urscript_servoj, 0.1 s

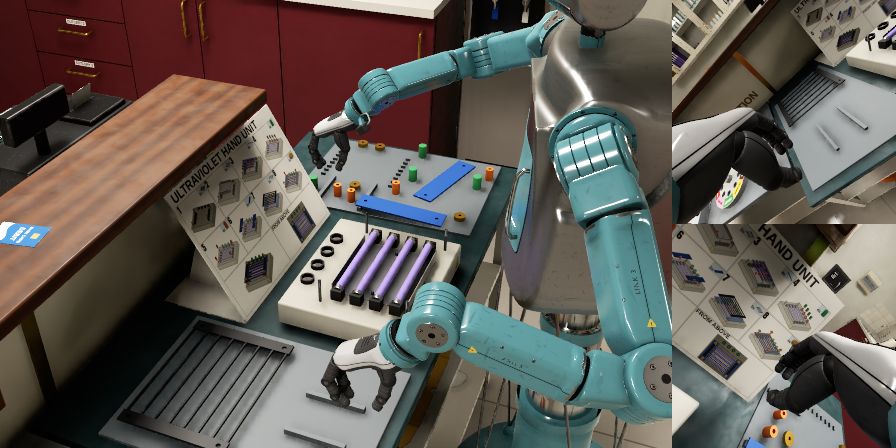R joints 48 53 -57 104 29 -70 64, 530 -305 154, 2 -1 -100, 97 -24 2, 27, tips 15 26 124, 24 69 126, 6 68 125. L joints -24 48 36 124 62 -72 -5, 349 440 203, 0 0 -100, -98 18 0, 30, tips 15 -24 124, 23 -69 125, 7 -70 125. Torso joints 359. Base. Camera 227 1266 1070, 15 -81 -56, -99 -17 -2
servoj([0.8414, 0.9196, -1.0013, 1.8138, 0.5047, -1.2198, 1.1085]) # right
rq_move(182) # right
set_thumb([0.015, 0.026, 0.124]) # right
set_index([0.024, 0.069, 0.126]) # right
set_middle([0.006, 0.068, 0.125]) # right
servoj([-0.4130, 0.8315, 0.6318, 2.1689, 1.0808, -1.2624, -0.0849]) # left
rq_move(175) # left
set_thumb([0.015, -0.024, 0.124]) # left
set_index([0.023, -0.069, 0.125]) # left
set_middle([0.007, -0.070, 0.125]) # left
set_torso([0.359])
set_base([0.000, 0.000, 0.0000])

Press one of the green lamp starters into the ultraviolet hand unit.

servoj([0.8992, 0.9566, -0.9998, 1.5973, 0.6500, -1.0508, 0.9204]) # right
servoj([-0.4131, 0.8310, 0.6295, 2.1679, 1.0788, -1.2609, -0.0855]) # left
rq_move(176) # left
set_thumb([0.015, -0.025, 0.124]) # left
